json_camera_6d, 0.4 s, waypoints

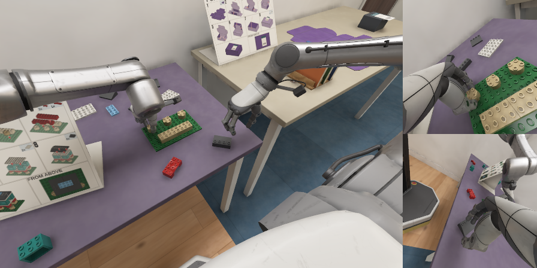R 129 -22 619, 1 67 74, -95 25 -21, 42, tips 14 21 134, 26 80 136, 7 80 136, -11 43 71. L -185 -28 699, 0 65 76, 56 63 -54, 23, tips 15 -30 134, 26 -70 135, 7 -68 134, -11 -47 60. Base. Camera 536, 0 -66 -75
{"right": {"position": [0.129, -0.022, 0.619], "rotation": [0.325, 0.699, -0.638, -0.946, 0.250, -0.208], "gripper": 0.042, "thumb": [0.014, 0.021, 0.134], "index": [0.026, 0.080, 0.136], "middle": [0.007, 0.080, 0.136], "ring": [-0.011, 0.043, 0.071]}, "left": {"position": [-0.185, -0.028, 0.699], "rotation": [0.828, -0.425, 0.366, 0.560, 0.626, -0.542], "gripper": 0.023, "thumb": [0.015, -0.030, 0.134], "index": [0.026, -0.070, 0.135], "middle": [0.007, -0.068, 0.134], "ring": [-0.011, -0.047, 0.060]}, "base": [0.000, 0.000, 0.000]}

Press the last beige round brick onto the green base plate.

{"right": {"position": [0.128, -0.022, 0.620], "rotation": [0.325, 0.697, -0.639, -0.946, 0.250, -0.208], "gripper": 0.042, "thumb": [0.014, 0.022, 0.134], "index": [0.026, 0.081, 0.136], "middle": [0.007, 0.080, 0.136], "ring": [-0.011, 0.043, 0.071]}, "left": {"position": [-0.185, -0.020, 0.708], "rotation": [0.829, -0.422, 0.366, 0.559, 0.624, -0.546], "gripper": 0.008, "thumb": [0.018, -0.057, 0.125], "index": [0.024, -0.056, 0.130], "middle": [0.006, -0.057, 0.130], "ring": [-0.011, -0.047, 0.060]}, "base": [0.000, 0.000, -0.001]}
